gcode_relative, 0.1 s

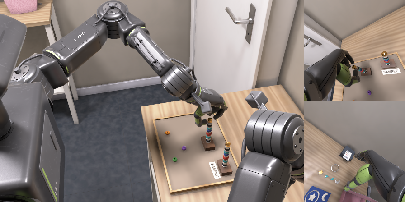R 573 -194 305, 0 0 -100, 100 0 0, 96, tips 15 -12 123, 21 106 124, 4 106 125, -13 107 122, -28 104 102. L 520 187 114, 0 -1 -100, -94 -34 0, 12, tips 17 -28 106, 17 -67 108, 6 -44 74, -10 -40 66, -21 -39 59. Base. Camera 271 -485 853, 9 73 -67, 98 -17 -5

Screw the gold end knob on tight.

T2 G91 G1 X-0.5 Y-0.6 Z0.5 A-0.3 B0.1 C11.9 S12.1
